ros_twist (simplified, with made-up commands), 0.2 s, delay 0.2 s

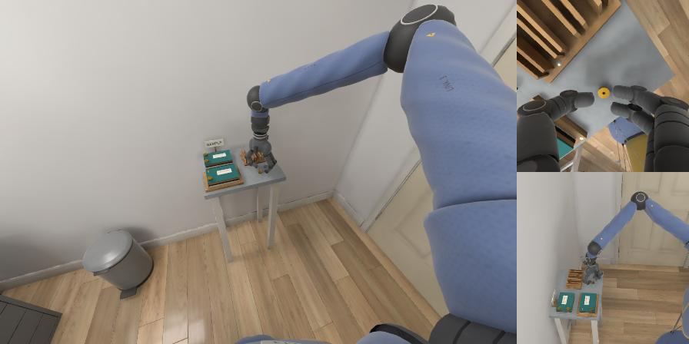R 816 -112 30, 0 0 -100, -58 -81 0, 25, tips 0 -25 158, 15 23 160, -15 23 160. Base. Camera 141 -15 588, 75 -10 -65, -13 -99 0

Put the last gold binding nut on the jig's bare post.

twist: {linear: {x: -0.003, y: 0.000, z: -0.052}, angular: {x: 0.00, y: 0.00, z: 0.00}}
gripper: {position: 0.026}
thumb: {thumb_x: 0.000, thumb_y: 0.000, thumb_z: 0.000}
index: {index_x: 0.000, index_y: 0.000, index_z: 0.000}
middle: {middle_x: 0.000, middle_y: 0.000, middle_z: 0.000}
cmd_vel: {linear: {x: 0.000, y: 0.000}, angular: {z: 0.00}}
